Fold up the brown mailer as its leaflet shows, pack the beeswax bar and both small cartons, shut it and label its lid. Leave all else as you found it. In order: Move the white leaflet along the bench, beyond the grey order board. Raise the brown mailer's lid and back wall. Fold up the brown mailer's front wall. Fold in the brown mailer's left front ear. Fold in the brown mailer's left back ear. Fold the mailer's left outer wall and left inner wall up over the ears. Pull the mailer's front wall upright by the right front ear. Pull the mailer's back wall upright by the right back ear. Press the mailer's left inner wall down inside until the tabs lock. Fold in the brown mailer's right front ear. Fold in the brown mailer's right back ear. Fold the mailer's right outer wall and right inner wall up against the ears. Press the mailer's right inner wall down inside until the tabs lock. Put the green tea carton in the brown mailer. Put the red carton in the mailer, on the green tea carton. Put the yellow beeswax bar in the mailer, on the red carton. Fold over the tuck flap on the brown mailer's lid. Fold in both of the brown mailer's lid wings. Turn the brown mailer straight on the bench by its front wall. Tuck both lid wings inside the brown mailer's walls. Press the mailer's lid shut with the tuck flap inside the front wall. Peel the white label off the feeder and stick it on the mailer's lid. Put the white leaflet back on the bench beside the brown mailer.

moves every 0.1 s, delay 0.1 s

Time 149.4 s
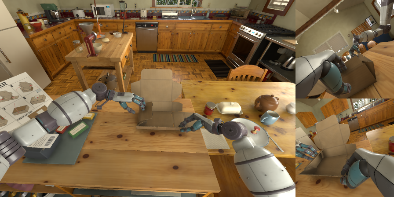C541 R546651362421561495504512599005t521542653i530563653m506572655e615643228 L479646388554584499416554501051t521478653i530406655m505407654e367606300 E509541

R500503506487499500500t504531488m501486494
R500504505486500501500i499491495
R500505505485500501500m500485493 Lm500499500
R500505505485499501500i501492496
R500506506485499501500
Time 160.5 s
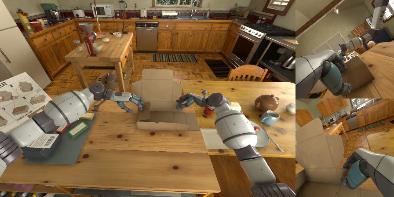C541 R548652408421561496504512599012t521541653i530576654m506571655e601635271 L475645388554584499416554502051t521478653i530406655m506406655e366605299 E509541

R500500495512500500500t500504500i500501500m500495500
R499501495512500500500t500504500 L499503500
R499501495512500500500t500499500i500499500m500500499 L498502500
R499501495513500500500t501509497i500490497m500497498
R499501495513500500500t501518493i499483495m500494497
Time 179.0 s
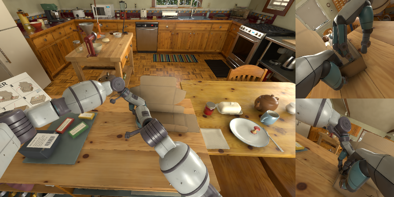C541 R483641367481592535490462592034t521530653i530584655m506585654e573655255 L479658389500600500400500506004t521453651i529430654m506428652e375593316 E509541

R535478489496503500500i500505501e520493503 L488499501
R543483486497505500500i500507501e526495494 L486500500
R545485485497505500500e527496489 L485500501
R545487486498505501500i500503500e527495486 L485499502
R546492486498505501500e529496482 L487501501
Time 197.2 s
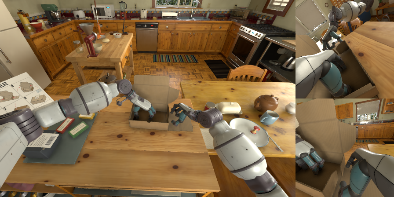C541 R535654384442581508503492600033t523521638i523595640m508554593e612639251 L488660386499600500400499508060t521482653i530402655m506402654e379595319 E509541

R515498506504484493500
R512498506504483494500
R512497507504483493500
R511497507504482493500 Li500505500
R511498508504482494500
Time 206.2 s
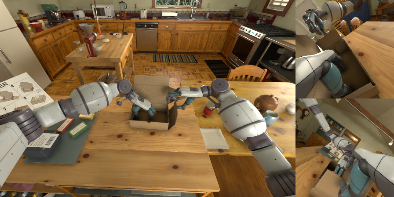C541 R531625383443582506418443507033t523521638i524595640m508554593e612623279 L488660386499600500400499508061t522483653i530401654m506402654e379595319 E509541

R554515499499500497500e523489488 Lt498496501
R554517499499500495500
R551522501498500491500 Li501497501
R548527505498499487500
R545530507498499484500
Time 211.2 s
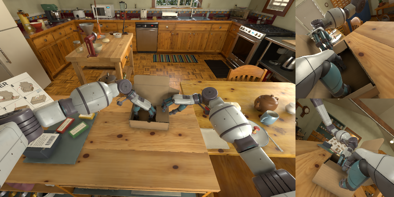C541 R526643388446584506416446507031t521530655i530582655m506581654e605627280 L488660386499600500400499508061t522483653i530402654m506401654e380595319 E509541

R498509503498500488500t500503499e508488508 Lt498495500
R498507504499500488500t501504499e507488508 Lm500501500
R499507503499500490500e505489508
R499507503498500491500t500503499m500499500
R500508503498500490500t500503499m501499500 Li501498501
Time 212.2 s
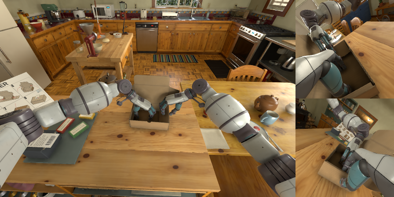C541 R526647388479598503403479509025t521536653i530581655m506582654e609617288 L488660386500600500400500508060t522482653i530401655m505402654e380595319 E509541

R503505503499500494500t500498500i501500500m500499500 Li501499500
R503505503499500495500t500497501i500501500
Lt498495501
hold
Ri500499500
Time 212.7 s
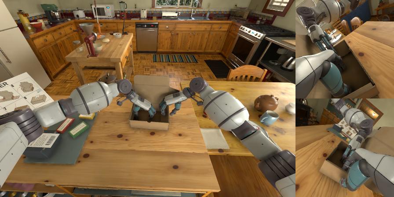C541 R527647388487599502401487509027t521535653i530582655m506582655e610614290 L488660386499600500400499508060t522482653i530401655m506402654e380595319 E509541

R500503503i500498500 Li500499500
Rm500498500
R501503503m499497500 Lt498496500i500499501
Ri500498500
Lt498496499
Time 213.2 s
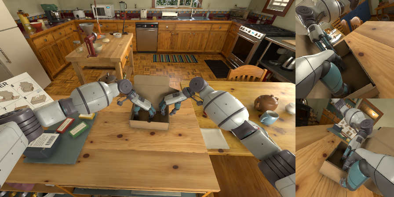C541 R527647387487599502401487509027t521535653i530582655m505582655e609614290 L488660386499600500400499508060t522482654i530402655m506402654e380595320 E509541

R502505503 Li500499500
R504506503499500500500i500498499m501498499
R505507503
Rm501498499
R502505503499500500500
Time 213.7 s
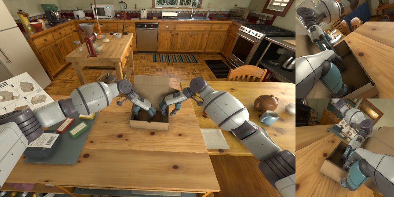C541 R528648387487599502401487509026t521535653i530582655m506582655e610614290 L488660386500600500400500508060t522482653i530401655m506402654e380595319 E509541

R502504503i500498500
hold
L499515499499497497500t499495500i500503500m500503500
L498501498500490495500t499493500i500507500m500506500
Rm500497500 L497485498500484494500t501490500i500510500m500509500
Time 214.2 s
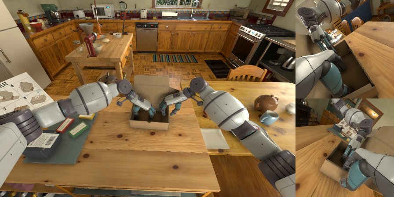C541 R527648387487599501401487509026t521535653i530581655m506581654e609614290 L488660385500600500400500504059t520482653i530402655m506404654e379595318 E509541

L497470498500481493500t502494500i500507500m500502500
L498464496501481493500t502491499i500506499m500503499
Rm499499500 L500471493500481494500t502480496i500512497m500507498
L503478492500481494500t503472492i500518495m500511497e482492488
Ri500501500m500500499 L508485491501482494500t499506501i500498501m500500501e485495488
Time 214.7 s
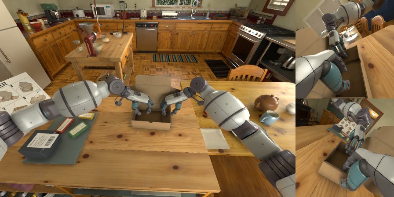C541 R528648387487599501401487509026t521534654i530580655m506580655e610614289 L488646384509600502404509474033t522467652i529415653m506411653e368591311 E509541

L511493488501482494500t498513504i500493503m500499502
L514498485501482493500t498516505
Rt500503499 L515501484501482493500
L517502484502482493500i500499500
Rm500500501 L517502484502482494500
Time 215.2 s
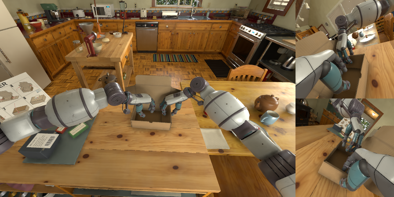C541 R528648387487599501401487509027t521534653i530581655m506581654e610614289 L495640377519598509421521442034t521469653i530415655m506414654e363593304 E509541

L517502484502481494500
L517502484502481494500
Rt500503500 L518503484502482493500
L518503484502482494500
L518503485502482494500
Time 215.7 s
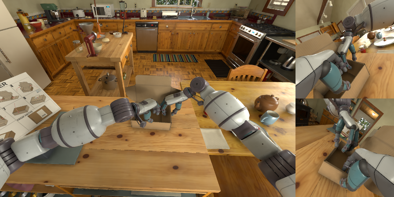C541 R528648387487599501401487509027t521534653i530581655m506581655e609614289 L504640369526594520448531421035t521470653i530414655m506415654e368611297 E509541

Rm500499499 L518504486502483495500
Rt500503499 L520507488502485496500
L524510492502489497500
L527515497501494499500e533524499
L524515499e525514503
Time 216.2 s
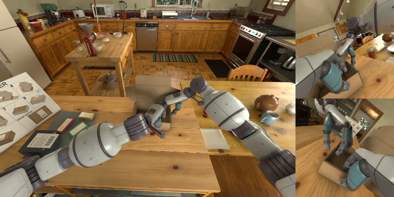C541 R528648387487599501401487509026t521535653i530581655m506582654e609614289 L515642364528591530472538412035t521470653i530414655m506415654e384630290 E509541

L513509500
Ri500499500
hold
hold
hold
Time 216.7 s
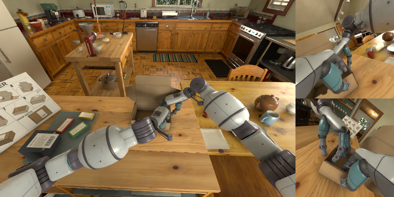C541 R528648387487599501401487509026t521535653i530581655m506582654e610614289 L520645364528591530473538411035t521470653i530414655m506415654e390634290 E509541

Ri500499499 L501502500
hold
L500502500
Rt501502500i500499500
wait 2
L503500501
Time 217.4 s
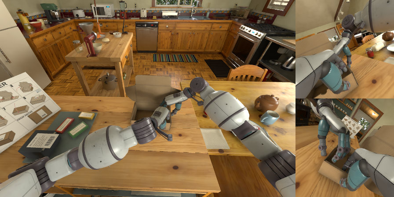C541 R528648387487599501401487509026t521535653i530581654m506581654e609614289 L520645364527591530473538411035t521470653i530414655m506415654e390634290 E509541

Rm500498500 L511498502500499502500
L514498502
L509502501
Rm500499500 L501507501
Rt500502500 L499509500
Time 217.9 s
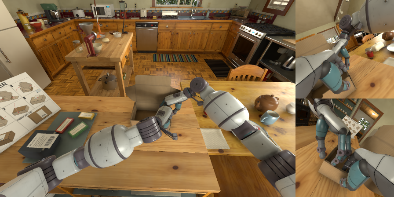C541 R528648387487599501401487509025t522535653i530581654m506581654e609614289 L524645364526592531473537411035t521470653i530414654m506415654e395635292 E509541

L499511500
L500514501
L500515502i500503500
L500516502
Rm501499500 L500517503i500504500
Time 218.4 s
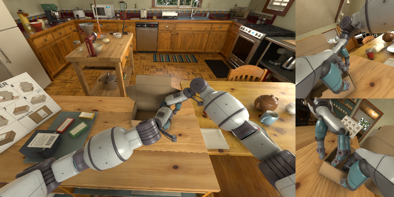C541 R528649387487599501401487509026t521534654i530581654m506581655e609614290 L524646365527590533473540412036t521470653i530412654m506415654e395636291 E509541

L500518503i500505500
Rt502503499i500499501 Li499506500
Rm500499500
Li499508500
hold
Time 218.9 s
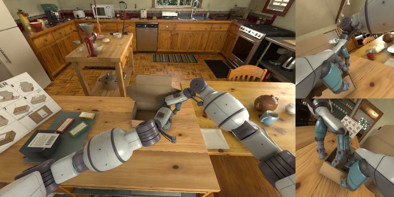C541 R528649387487599501401487509026t521534653i530581655m506581655e610615290 L524646365528590534474541413037t521470653i530411655m506415654e394637290 E509541

Rt502504500 Li499509500
Ri500500499 L500514503i499509499
L499508502497499503500i499509499
Rt502504499m499499499 L499501502498500502500i499510498
Rm499499499 L499494501499500500500
R500503501500500498500 L498491500i500509498
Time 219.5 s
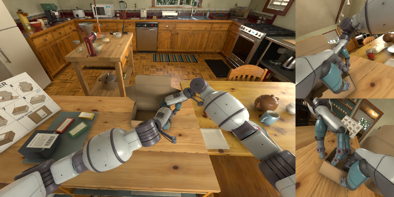C541 R528649387487599501401487509025t523535653i530581655m506581655e609614289 L524645364528590534474541413034t521470653i529416655m506415654e394637289 E509541

R500510501500500495500 L498493499500500500500i501500500
R500516500499500492500 Li501495501
R500521500499500491500t499502500 Li500494501
R501517501499501492500t499501500 Li500495500
R501510501
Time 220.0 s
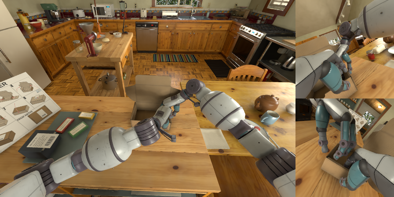C541 R528654387496600500400496509024t523537653i530581655m505581654e608614291 L523642364528590534474542413034t521470653i530417655m506415654e394636290 E509541

Li500499500
Rt499501499i500499500m501499500
Rt499500499
R501503500t500510498i500494499m501497500
R502502499t502521494i500487496m500494498
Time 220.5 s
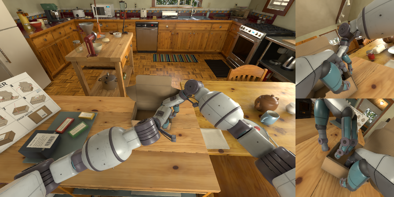C541 R529656387500600500400500510025t522535653i530581655m506581654e608613291 L523642364528590534474541413035t521470653i530414654m506415654e394636290 E509541

R503502499t503530490i499481493m500490496
R504502499
hold
Rt503524491m500492497
R500500501t503520493i500485495m500493498
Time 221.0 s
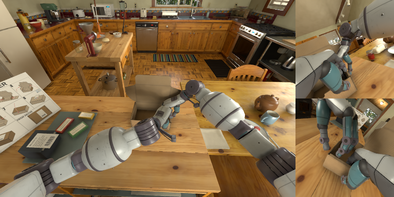C541 R530656387500600500400500510010t522546651i529576653m506577652e608613291 L523642364528590534474541413035t521470653i530414654m506415654e394636290 E509541

Ri500486496
hold
Rt502517494i500485495m501493498
Rt502518493i500484494
hold
Rt503519493i500484494m500492497
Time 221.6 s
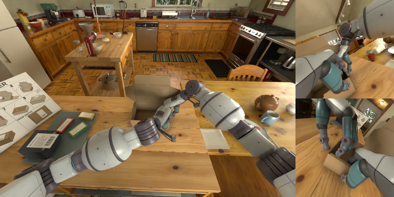C541 R530656387500600500400500510004t522549651i529573653m506574653e608613291 L523642364528590534474541413035t521470653i530414654m506415654e394636290 E509541

hold
hold
hold
Rt502520492i500484494m500492496
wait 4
R500499498
R500498497
hold
R500500499
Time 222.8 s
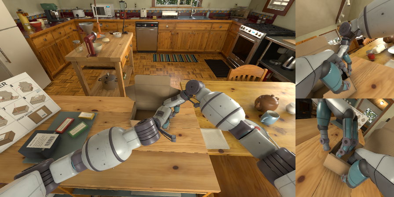C541 R530656386500600500400500510004t522549651i529572653m506573653e609613290 L523643364528590534474541413035t521470653i530414654m506415654e394636290 E509541

Rm501491496
hold
L500501500499500500500
L499504501497500502500
L498507502496500503500
L499508502
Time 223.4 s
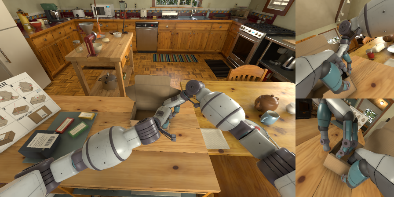C541 R530656386500600499400500510003t522549651i529572653m506573653e609613290 L523643364527591532473539412035t521470653i530414654m506415654e394636290 E509541

L499508501499500501500
L499511500
Rt502520493m500490495 L499512500
L500514500
L500515501i500504500
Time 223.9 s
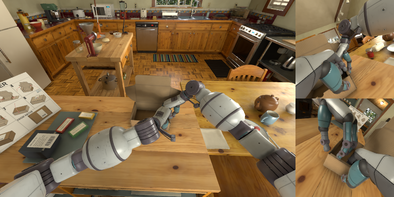C541 R530656387500600500400500510004t522549651i529572653m506573653e609614291 L523645364527591532473539412036t521470653i530412655m506415654e394636290 E509541

L500515502
L500516502i499506500
Rt503521492i500483494m501489495 L500516502i499507500
hold
L500516503i499509499
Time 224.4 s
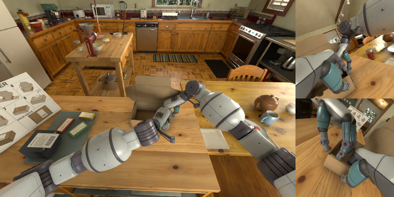C541 R530656387500600500400500510004t521548652i529572654m506573653e609614291 L523645364528590534473541413037t521470653i530410655m506415654e394637289 E509541

hold
Li499510499
Li499511499
hold
L500517503i500512498
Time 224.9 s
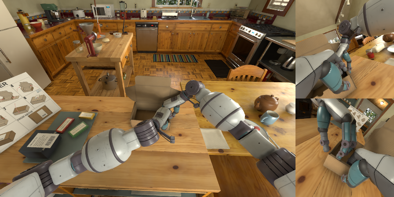C541 R530656387500600500400500510004t521548652i529572654m506572653e609614291 L523645364528590534473541413037t521470653i530411655m506415654e393637289 E509541

hold
L501507502t500503500i500509498m500497500
L501488503t500506500i499505499m500493500
Rt504521492m500489494 L499470503496501503500t500510500i499500499m500490500e505487523
L492458502498503502500t500511500i499488500m500489500e494478524
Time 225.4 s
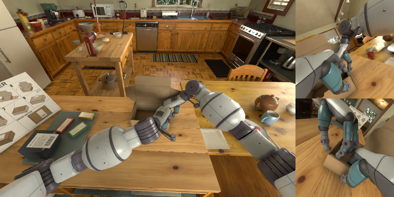C541 R530656386500600499400500510003t521548652i529572654m506572653e609614290 L522644364526591532473539412038t521472653i530416654m506412654e394636290 E509541

L479466500499507503500t500511500i500482501m500489500
L463481500499513504500t500511500i500483500m500489500
L451493500499517504500t500511500i501486500m500490500
L444497500499519504500
L443499499498519504500e429438484
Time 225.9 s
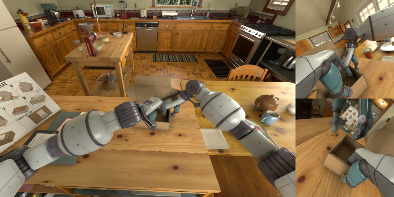C541 R530655386500600500400500510003t522548652i529572654m506572652e609613290 L509630364525593527456536417074t521489653i530395655m506394654e377621295 E509541

L444498499498519504500e435433483
L445498499499520504500
L444499499499520505500
L444499500498519504500
L445499501498518504500
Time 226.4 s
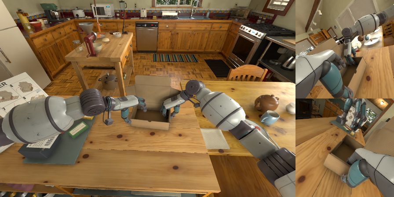C541 R530655386500600500400500510003t522548652i529572654m506572652e609613290 L477629363524596516425528440082t521493653i530391655m506391654e346588285 E509541

L445499501498518504500
L445499501498519504500
L445499501499519505500
L444499500499519505500
Rt503521492m501488494 L444500499498519505500
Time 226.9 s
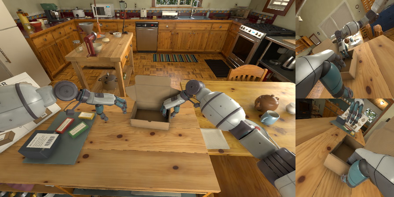C541 R530655386500600500400500510003t522548652i529572654m506572652e609613290 L448628362520598507408521468082t521493653i530391655m506391654e334569275 E509541

L445499499498520505500
L445500500498520505500
L445500500499519506500
L444501500499519506500
L444500499498519506500e501496504
